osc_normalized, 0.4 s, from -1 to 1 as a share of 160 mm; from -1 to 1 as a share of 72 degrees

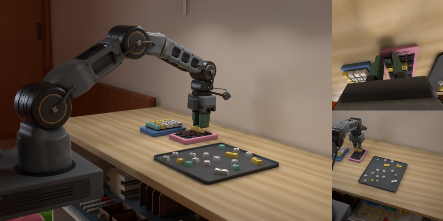R 649 77 43, 0 0 -100, 1 -100 0, 24. Base. Camera -307 -1103 407, 55 81 -21, 83 -56 2

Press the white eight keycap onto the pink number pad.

[-0.092, -0.218, 0.178, 0.000, -0.001, -0.053, 0.49, 0.000, 0.000, 0.000]
